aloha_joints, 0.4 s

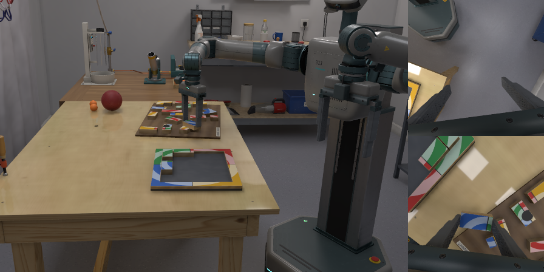R joints 93 68 -96 116 -90 88 44, 511 -394 85, -1 -1 -100, 9 -100 0, 78. L joints 110 58 -94 91 101 -102 35, 603 426 259, 0 0 -100, 0 100 0, 128. Torso joints 599. Base. Camera 1484 1032 620, -56 -76 -33, -81 58 2
[1.926, 1.009, -1.649, 1.596, 1.765, -1.788, 0.603, 1.00, 1.632, 1.180, -1.671, 2.030, -1.567, 1.531, 0.762, 0.61, 0.599, 0.000, 0.000, 0.000]

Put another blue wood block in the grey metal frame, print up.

[1.929, 1.008, -1.647, 1.595, 1.768, -1.791, 0.602, 1.00, 1.626, 0.856, -1.665, 1.796, -1.547, 1.508, 1.087, 0.52, 0.597, 0.000, 0.000, 0.000]
